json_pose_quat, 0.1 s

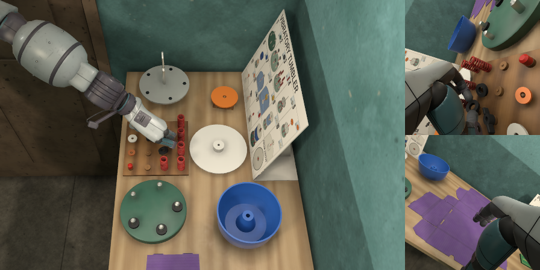R 563 -148 207, 0 -1 -100, 100 0 0, 119, tips 21 -14 152, 30 130 154, 6 130 154. L 736 446 29, 38 28 -88, -72 69 -10, 10, tips 24 -35 133, 26 -78 135, 9 -54 84. Base. Camera 756 -258 1098, 7 55 -83, 100 -8 3
{"right": {"position": [0.563, -0.148, 0.207], "rotation": [0.002, 0.709, 0.706, -0.003], "gripper": 0.119, "thumb": [0.021, -0.014, 0.152], "index": [0.030, 0.130, 0.154], "middle": [0.006, 0.130, 0.154]}, "left": {"position": [0.736, 0.446, 0.029], "rotation": [0.238, -0.393, 0.887, 0.051], "gripper": 0.010, "thumb": [0.024, -0.035, 0.133], "index": [0.026, -0.078, 0.135], "middle": [0.009, -0.054, 0.084]}, "base": [0.000, 0.000, 0.000]}

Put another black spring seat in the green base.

{"right": {"position": [0.563, -0.149, 0.207], "middle": [0.006, 0.130, 0.155]}, "left": {"position": [0.736, 0.446, 0.057], "gripper": 0.008, "thumb": [0.024, -0.036, 0.132], "index": [0.027, -0.074, 0.134], "middle": [0.009, -0.055, 0.081]}}
